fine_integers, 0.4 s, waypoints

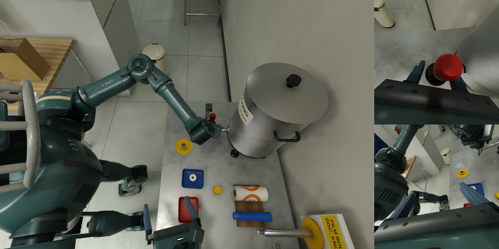R 377 -135 292, -21 86 -46, 95 7 -30, 110. L 590 181 158, 39 54 -75, 82 -57 1, 57. Base. Camera 421 -180 839, 8 48 -87, 99 -14 1
37686,-13465,29191,-15648,-14065,-6104,11000,58994,18054,15753,-23623,-12352,-9063,5688,0,0,0

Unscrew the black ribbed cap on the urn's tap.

37664,-13425,29203,-15656,-14072,-6102,11000,59501,17185,15861,-29211,-922,-11204,5688,-3,4,-1
